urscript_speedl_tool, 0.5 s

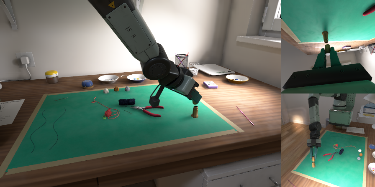R 175 249 546, 64 64 42, -56 0 83, 18. Camera 327, 0 40 92, 100 1 0

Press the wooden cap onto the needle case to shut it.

speedl(in_tool([0.004, -0.003, 0.001, 0.00, 0.00, 0.00]), a=5)
rq_move(254)
